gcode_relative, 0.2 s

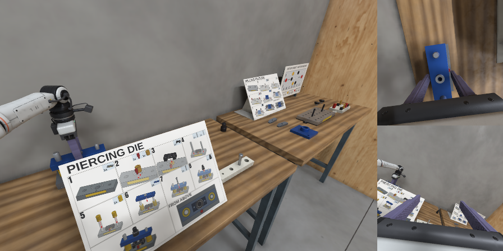R 371 -129 1395, 67 74 -7, 69 -59 42, 128. L 410 686 974, 0 0 -100, -48 -88 0, 68. Base. Head 28 28. Camera 150 42 1398, 78 41 -47, 47 -88 0

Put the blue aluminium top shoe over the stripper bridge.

T2 G91 G1 X0.2 Y-0.4 Z-0.2 A0.0 B0.0 C0.0 S71.9
